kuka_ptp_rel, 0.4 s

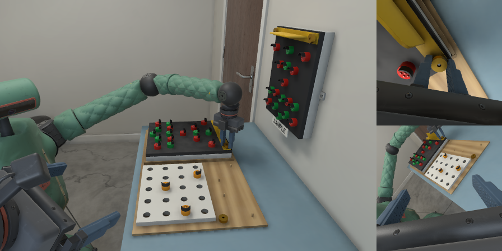R joints 64 101 -24 104 153 -77 -15, 493 -568 310, 43 81 -40, 73 -57 -37, 110. L joints 113 20 -96 77 -70 96 -81, 864 -4 73, 1 0 -100, 67 -74 1, 26. Torso joints 269. Base. Camera 617 -887 561, 9 91 -41, 99 -10 1

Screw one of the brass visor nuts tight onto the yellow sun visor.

R: PTP_REL {A1 -0.04, A2 -0.06, A3 0.06, A4 -0.01, A5 -0.06, A6 -0.01, A7 0.05}
L: PTP_REL {A1 -0.18, A2 -0.05, A3 0.26, A4 -0.13, A5 -0.18, A6 0.18, A7 -0.42}
L: GRIP(18.1)
